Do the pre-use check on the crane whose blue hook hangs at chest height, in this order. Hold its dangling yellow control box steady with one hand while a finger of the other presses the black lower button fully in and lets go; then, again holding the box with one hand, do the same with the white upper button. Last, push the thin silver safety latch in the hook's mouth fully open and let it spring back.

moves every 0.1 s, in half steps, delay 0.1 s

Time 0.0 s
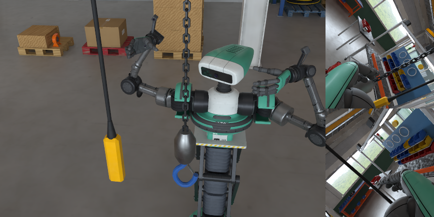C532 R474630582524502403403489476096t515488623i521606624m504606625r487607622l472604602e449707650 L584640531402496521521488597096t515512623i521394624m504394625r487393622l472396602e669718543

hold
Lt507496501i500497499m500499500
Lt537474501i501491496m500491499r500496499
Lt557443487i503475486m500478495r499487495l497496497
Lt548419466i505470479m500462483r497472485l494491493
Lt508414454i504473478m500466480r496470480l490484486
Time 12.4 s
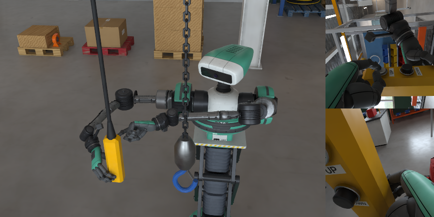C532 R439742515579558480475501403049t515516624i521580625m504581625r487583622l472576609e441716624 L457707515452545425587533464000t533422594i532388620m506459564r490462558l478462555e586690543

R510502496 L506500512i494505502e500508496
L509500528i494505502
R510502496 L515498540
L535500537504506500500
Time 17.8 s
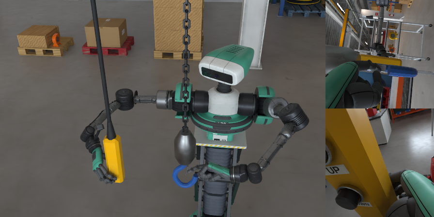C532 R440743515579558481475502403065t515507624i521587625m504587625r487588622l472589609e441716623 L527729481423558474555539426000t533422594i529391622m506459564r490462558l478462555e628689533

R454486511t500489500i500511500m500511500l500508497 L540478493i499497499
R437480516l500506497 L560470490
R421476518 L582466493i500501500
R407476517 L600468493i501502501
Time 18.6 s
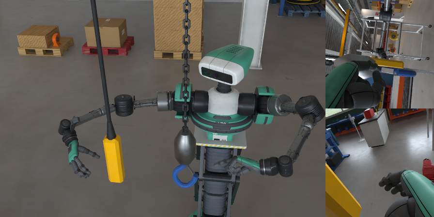C532 R412736521579558481475502403090t515494624i521600625m504599625r487599622l473597606e442716608 L555720479423558473555539426000t533422594i529390622m506459564r490462558l478462555e647684539

R470494505 L534498503
L514498500
hold
hold
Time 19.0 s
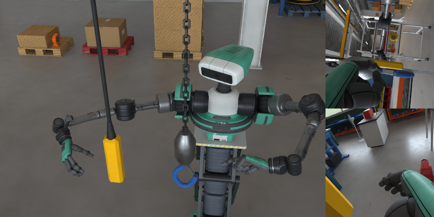C532 R406735521579559481475502403090t515494624i521600625m504599625r487599622l473597606e445714595 L561720479423558473555539426000t533422594i529390621m506459564r490462558l478462555e651683541

R498500502
R498500500500500498500
hold
R502498498 L502500498
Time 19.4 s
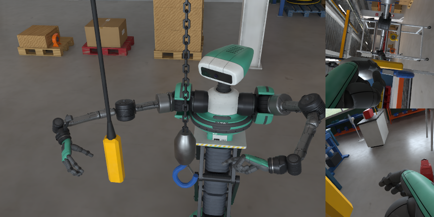C532 R406735521579558481475502403090t515494624i521600625m504599625r487599622l473597606e445714594 L560720480423558473555539426000t533422594i529390621m506459564r490462558l478462555e651683541

hold
hold
L500498502
hold
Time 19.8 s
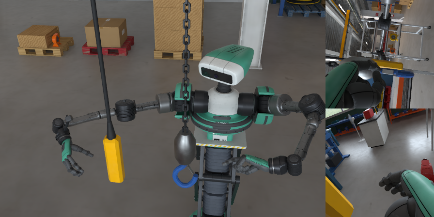C532 R406735521579558481475502403090t515494624i521600625m504599625r487599622l473597606e445714593 L561720479423558473555539426000t533422594i529390621m506459564r490462558l478462555e651683541

hold
hold
hold
hold
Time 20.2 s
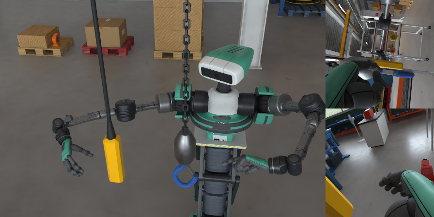C532 R406735521579558481475502403090t515494624i521600625m504599625r487599622l473597606e445714593 L561719479423559473555539426000t533422594i529390621m506459564r490462558l478462555e651683541

hold
hold
hold
hold
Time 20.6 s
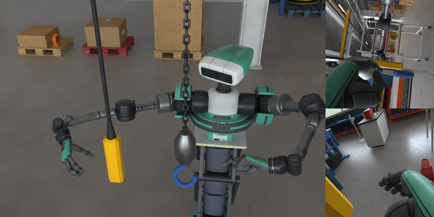C532 R406735521579558481475502403090t515494624i521600625m504599625r487599622l473597606e445714593 L561719480423558473555539426000t533422594i529390621m506459564r490462558l478462555e651683541

done
